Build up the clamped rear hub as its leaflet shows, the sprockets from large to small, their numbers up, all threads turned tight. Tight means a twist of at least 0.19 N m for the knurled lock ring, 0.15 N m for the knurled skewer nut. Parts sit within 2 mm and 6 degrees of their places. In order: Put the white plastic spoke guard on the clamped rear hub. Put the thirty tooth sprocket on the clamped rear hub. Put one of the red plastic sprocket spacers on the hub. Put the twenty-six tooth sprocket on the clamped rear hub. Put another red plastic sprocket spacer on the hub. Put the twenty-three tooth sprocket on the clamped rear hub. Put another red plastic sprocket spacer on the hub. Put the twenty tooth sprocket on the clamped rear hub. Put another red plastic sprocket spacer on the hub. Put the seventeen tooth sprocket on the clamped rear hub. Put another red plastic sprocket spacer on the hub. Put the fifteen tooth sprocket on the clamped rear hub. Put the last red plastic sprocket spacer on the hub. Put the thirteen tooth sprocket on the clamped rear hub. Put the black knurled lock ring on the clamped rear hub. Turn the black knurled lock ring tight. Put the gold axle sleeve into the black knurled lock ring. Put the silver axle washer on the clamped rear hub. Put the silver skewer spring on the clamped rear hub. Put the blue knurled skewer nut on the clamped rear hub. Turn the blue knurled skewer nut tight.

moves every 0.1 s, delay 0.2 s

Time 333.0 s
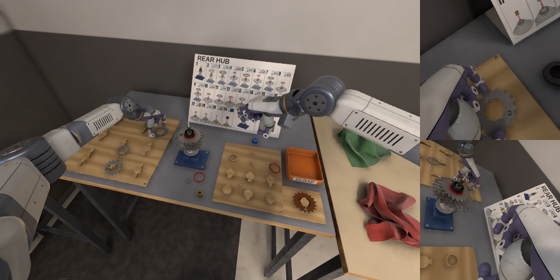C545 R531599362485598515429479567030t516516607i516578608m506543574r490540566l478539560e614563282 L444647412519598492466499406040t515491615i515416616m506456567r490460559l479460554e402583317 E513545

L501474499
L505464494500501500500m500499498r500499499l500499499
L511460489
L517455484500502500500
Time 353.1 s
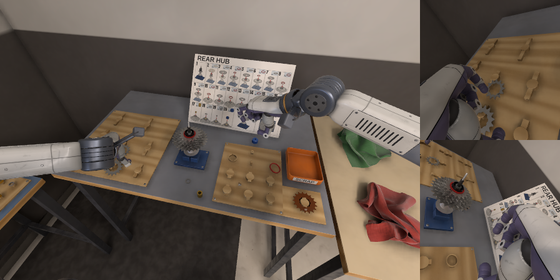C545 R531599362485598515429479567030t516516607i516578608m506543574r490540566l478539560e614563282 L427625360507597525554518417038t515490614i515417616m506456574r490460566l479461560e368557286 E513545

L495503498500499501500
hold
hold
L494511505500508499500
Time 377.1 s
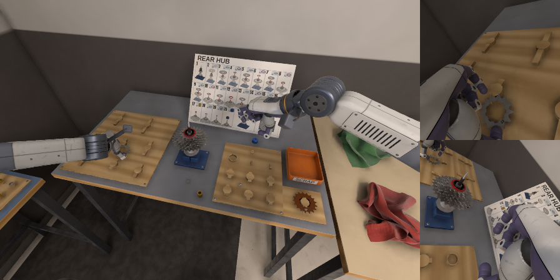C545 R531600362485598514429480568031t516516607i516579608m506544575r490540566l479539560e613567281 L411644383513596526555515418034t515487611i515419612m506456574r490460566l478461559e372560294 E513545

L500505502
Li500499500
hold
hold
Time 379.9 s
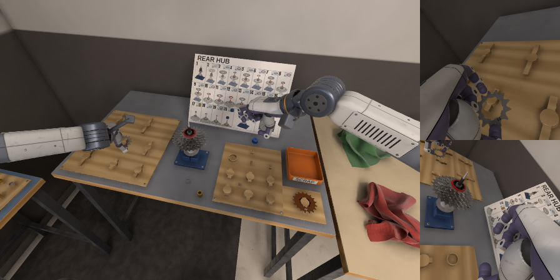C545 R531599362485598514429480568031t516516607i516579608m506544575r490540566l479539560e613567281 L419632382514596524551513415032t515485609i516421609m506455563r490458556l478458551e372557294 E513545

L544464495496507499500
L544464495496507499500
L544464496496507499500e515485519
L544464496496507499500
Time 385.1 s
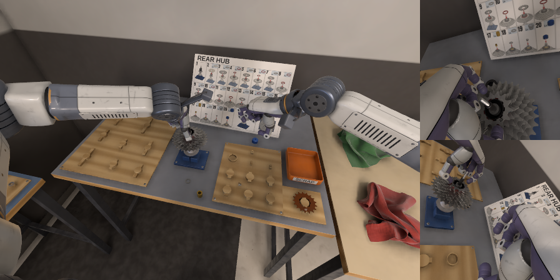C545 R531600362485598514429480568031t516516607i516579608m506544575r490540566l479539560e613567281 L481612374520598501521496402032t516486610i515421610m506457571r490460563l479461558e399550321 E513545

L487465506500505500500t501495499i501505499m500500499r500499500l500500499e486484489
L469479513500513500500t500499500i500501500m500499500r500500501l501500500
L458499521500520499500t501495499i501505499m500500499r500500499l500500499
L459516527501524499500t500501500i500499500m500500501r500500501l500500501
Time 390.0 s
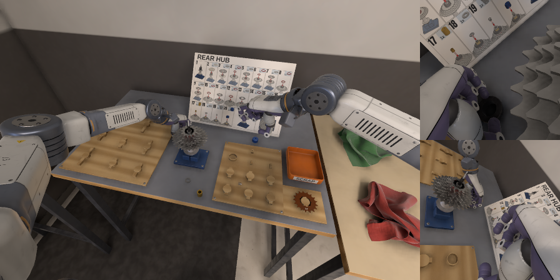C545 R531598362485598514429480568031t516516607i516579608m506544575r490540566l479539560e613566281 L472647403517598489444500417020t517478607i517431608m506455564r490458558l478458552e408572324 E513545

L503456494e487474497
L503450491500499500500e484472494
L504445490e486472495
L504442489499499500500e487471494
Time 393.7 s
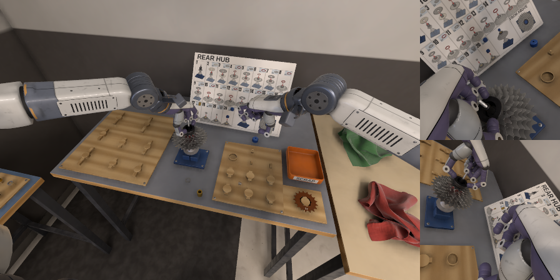C545 R531598362485598514429480568031t516516607i516579608m506544575r490540566l479539560e613566282 L483611374518598489448500414020t515478607i517431609m506455562r489457556l478458551e391549315 E513545

L500501501501539500500t501488495
L501501501501542500500
L501501501500545499500
L502501500500552500500
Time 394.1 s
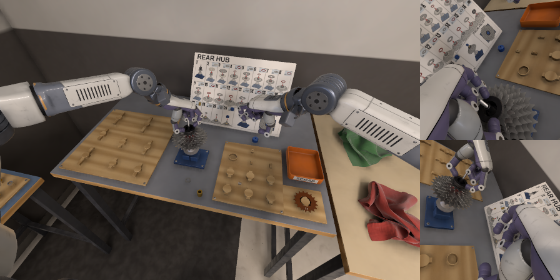C545 R531598362485598514429480568031t516516607i516579608m506544575r490540566l479539560e613566282 L482611374511598482414500450020t517478607i518431609m506455562r489457556l478458551e394553318 E513545

L502501500500557500500
L502501500501559500500
L502501500500559500500e570498525
L501501499500560500500
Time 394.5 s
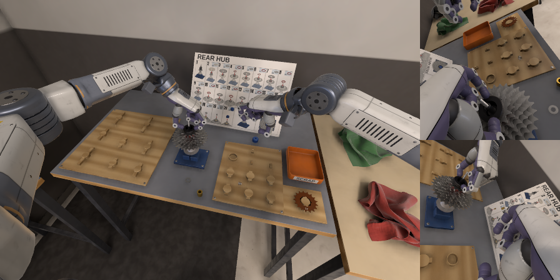C545 R531598362485598514429480568031t516516607i516579608m506544575r490540566l479539560e613566282 L482611374498598479400500509020t517478607i518431609m506455562r489457556l478458551e409559326 E513545

L501501499501558501500
L501501499501552501500
L501501499501545501500e546487504
Re500499500 L500501499500544501500e540476501
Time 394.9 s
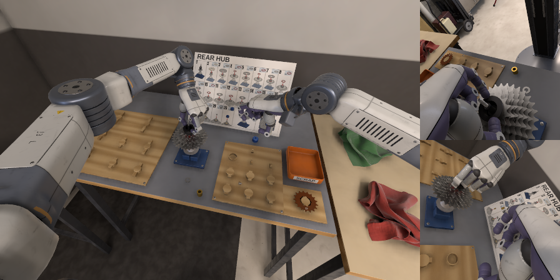C545 R531598362485598514429480568031t516516607i516579608m506544575r490540566l479539560e613566282 L482610373484598488445501584020t518478607i518431609m506455562r489457556l478458551e435559334 E513545

L500501499501548502500e533472500
L500501499501548502500
L500501500501533501500e509486499
hold
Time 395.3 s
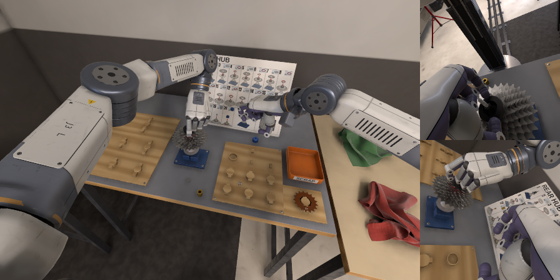C545 R531598362485598514429480568031t516516607i516579608m506544575r490540566l479539560e613566282 L482611374480598501506501600020t518478607i518431609m506455562r489457556l478458551e451551334 E513545

hold
hold
L500501501500499501500t498492497i501510496
L500501501500498501500t499498499i500503499
L500501501500497500500t500501500i500499500
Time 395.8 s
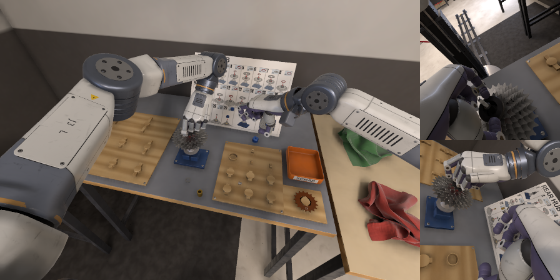C545 R531598362485598514429480568031t516516607i516579608m506544575r490540566l479539560e613566282 L482611374480598505525501597020t518478607i518431609m506455562r489457556l478458551e453548334 E513545

L501501501501497500500t500504500i500497500
L500501501501497500500t498506501i499493500m500500501r500500501
L500500501500494501500t499504500i499493499m500501505r500500503l500500503
L499500501500480500500t500501499i499496499m500502507r500502506l501502505
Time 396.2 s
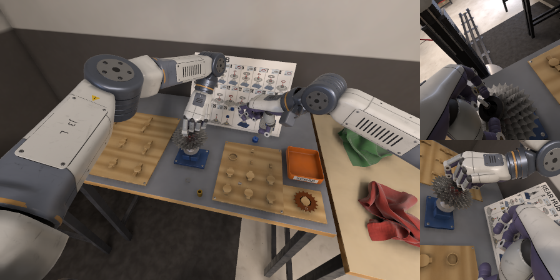C545 R531598362485598514429480568031t516516607i516579608m506544575r490540566l479539560e613566282 L482611374480598504522501598022t518479607i518430609m506455562r489457556l478458551e453548334 E513545

L500501501500465499500t500499499m500502508r500501503l501503504
L499501502501453499500i500501500m500500506r500502505l501502504e475505501
L499501502501448499500m500499504r500502504l501501503
Re500499500 L499500501501446498500i500501500l500500502e447495498
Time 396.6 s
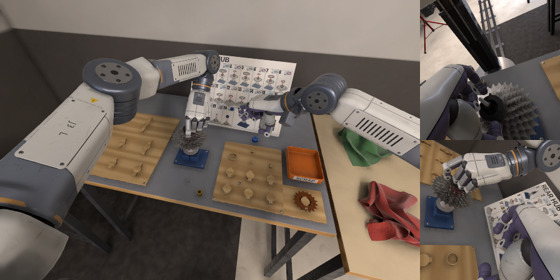C545 R531598362485598514429480568031t516516607i516579608m506544575r490540566l479539560e613566282 L482611374479598500504500600028t517483607i517423608m506457568r490458560l478459555e451551334 E513545

L498500501501445498500m500500502r500500502l500500502
L498500501501445499500m500500501e434491488
L499500500501444499500
L499500500501444499500r500500501e436486477
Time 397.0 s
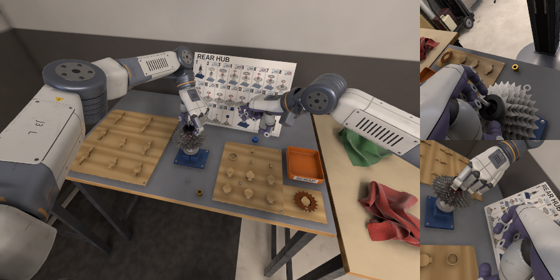C545 R531598362485598514429480568031t516516607i516579608m506544575r490540566l479539560e613565281 L482611374486598487430499572027t516482607i517424608m506456574r490460565l478461559e433550334 E513545

L498499500501445499500
L498499500501445499500e453477474
L499500499501446499500
L500499498501452499500e481464481
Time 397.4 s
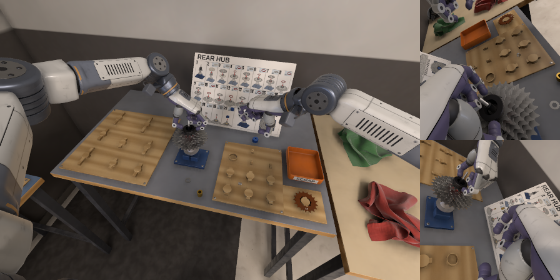C545 R531598362485598514429480568031t516516607i516579608m506544575r490540566l479539560e614566281 L482612374497598482401499513026t516482607i517424608m506456574r490460566l478461559e409545326 E513545

L501500498500460499500
L500500499500464500500
L499500499500471500500e519456495
L499499499500477500500e513474497
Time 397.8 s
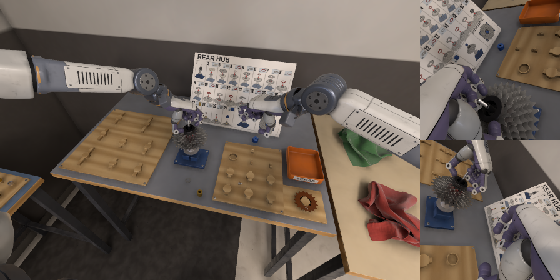C545 R531598362485598514429480568031t516516607i516579608m506544575r490540566l479539560e614566282 L482611374510598486420500440026t516482607i517424608m506456574r490460566l478461560e400532319 E513545

L500500499499480499500e504490498
L499500500499480500500e500500500
L500500500500480500500e493509500
L500501500500475500500e488521502
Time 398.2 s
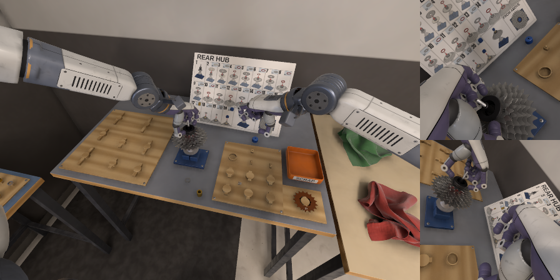C545 R531598362485598514429479568031t516516607i516579608m506544575r490540566l479539560e613566282 L482612374515598490446500416026t516482607i517424608m506456574r490460566l478461560e405520318 E513545

L500501500500464500500e488533506
L499500500500453500500e499539513
L499499500501447500500
L500499500500445500500
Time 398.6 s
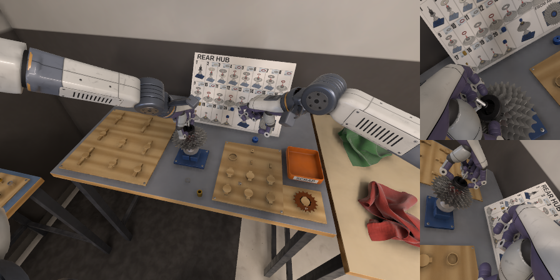C545 R531598362485598514429480568031t516516607i516579608m506544575r490540566l479539560e613566282 L482612374517598495479499402026t516482607i517424608m506456574r490460566l478461560e401527319 E513545

L502500499500444501500
L502501498499451501500
L501501498500471501500
L500501499500489501500
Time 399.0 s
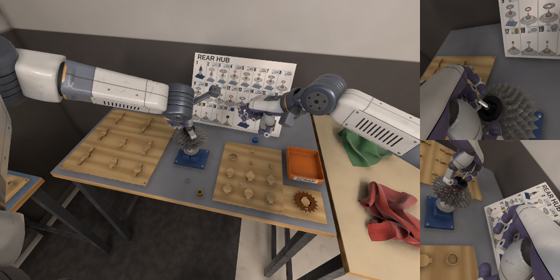C545 R531598362485598514429480568031t516516607i516579608m506544575r490540566l479539560e614566282 L482611374517598507542500409026t516482607i517424608m506456574r490460566l478461560e412535326 E513545

L499500500
L500500500499500500500
L500500500
Lt500498500i500503500
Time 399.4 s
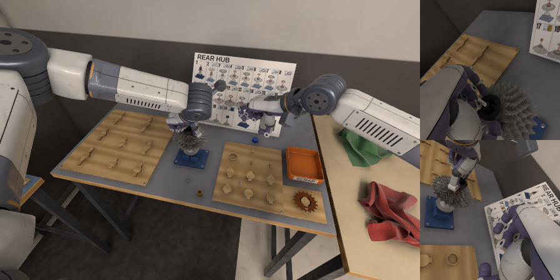C545 R531598362485598514429480568031t516516607i516579608m506544575r490540566l479539560e614566282 L482612374512598513571500430026t516482607i517424608m506456574r490460566l478461560e420536329 E513545

L500500500t500495500i500505500
L500500501500501500500i500505500
L501500501500502500500i500501500
L501500500500503500500t500501499i500502499
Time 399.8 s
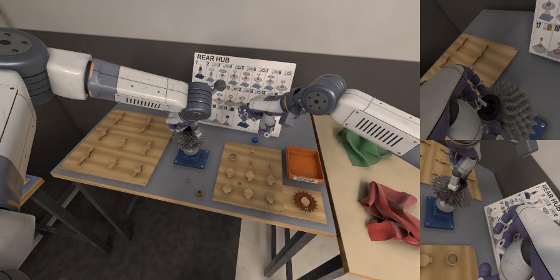C545 R531598362485598514429480568031t516516607i516579608m506544575r490540566l479539560e613566281 L482612374512598512571500430023t516480607i517427608m506456574r490460566l478461560e419536329 E513545

L500500501500519500500t501497498i501506497m500500498r500500498l501500499e484496493
L500501502500540500500t501492498i502511496m500500497r500500497l501500497
L499500501500555499500m500500497e452500478
L498500500500559499500t500490498i502509497m500500497r500500497l501500497
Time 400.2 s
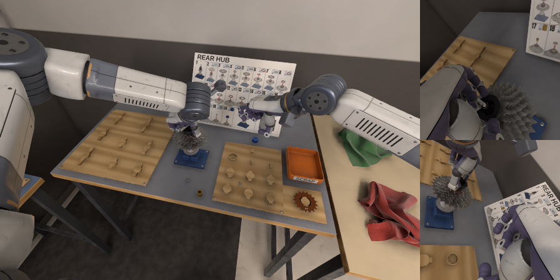C545 R531598362485598514429480568031t516516607i516579608m506544575r490540566l479539560e613566281 L482611374514598511564500423021t516478606i517429607m506456574r490460566l479461559e417535328 E513545

L499501501500554499500i502510496m500500497r500500497e465498479
L499501501501544500500t499490497m500500497l501500498
L500501501501538500500t499487496i502513496m500500497r500500497l500500498e489494491
L500501501500534499500m500500497l500500498
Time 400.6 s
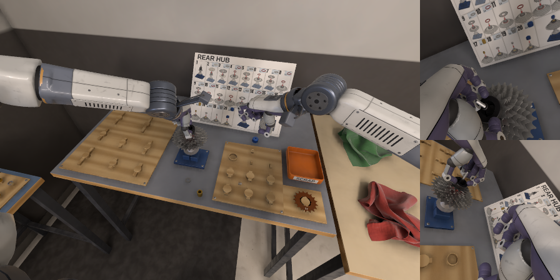C545 R531598362485598514429480568031t516516607i516579608m506544575r490540566l479539560e614566282 L483611374518598498493499400019t518478607i518430607m506456570r490460562l479461556e400535320 E513545

L500501502500532499500e495506498
L500501503500530499500m500500497r500499497l500499498e493521500
L500501503501530500500e492533501
L500501503500532500500e495540503
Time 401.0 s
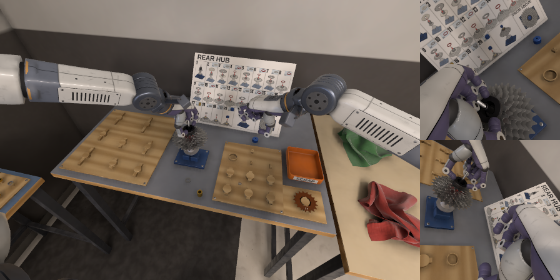C545 R531598362485598514429480568031t516516607i516579608m506544575r490540566l479539560e613566282 L483611374515598490447499415019t518478607i518431608m506456566r490460559l479461553e397534318 E513545

L500502503500537500500i501512494m500499498r500499499l500499499e503543507
L501502503500541499500
L501502503500546499500
L501502503499553500500t497487495r500498499l500499499
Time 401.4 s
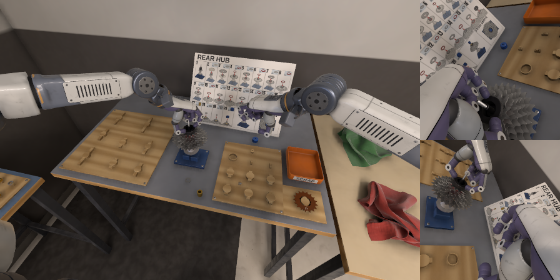C545 R531598362485598514429479568031t516516607i516579608m506544575r490540566l479539560e613566282 L483611374510598485419499441019t519478607i518431608m506456564r490459557l478460552e395548319 E513545

L502502503499558500500
L502502502499560499500e564508528
L502502502499560499500
L502502502500561500500
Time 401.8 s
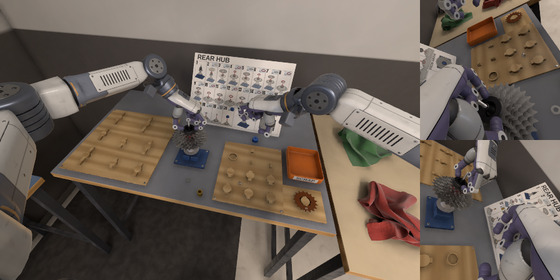C545 R531598362485598514429480568031t516516607i516579608m506544575r490540566l479539560e613566282 L483611374497598482401499514020t520478607i517431608m506455562r490457556l478458551e410557328 E513545

L503502501500559500500e571496513
L503502501499557501500
L503502500499555501500t495487495i502513495e553488502
Re500500500 L503501500500555501500e541481500
